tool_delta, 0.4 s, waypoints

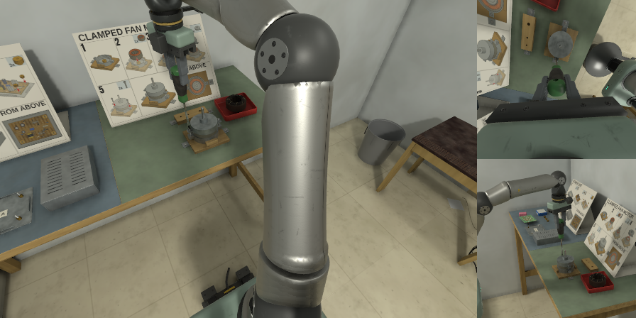R -154 305 565, -1 100 1, 76 1 -64, 31. Base. Camera 539, 0 74 68, 100 0 0

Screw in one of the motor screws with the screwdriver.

R500499503499500606492 B500500500
